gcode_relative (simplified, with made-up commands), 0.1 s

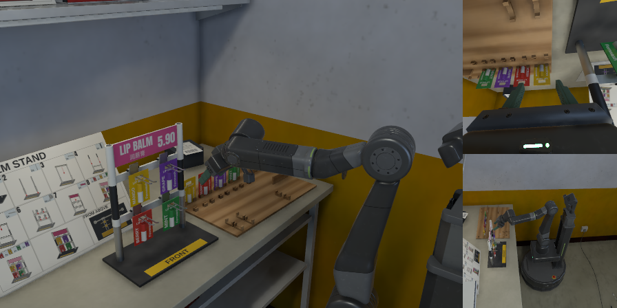R 540 -19 144, 65 -11 -75, 12 99 -5, 65. Base. Camera -225 886 708, 56 -73 -38, -79 -61 1

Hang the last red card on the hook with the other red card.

G91 G1 X12.0 Y-17.1 Z-6.2 A0.5 B-1.2 C0.7 S64.5
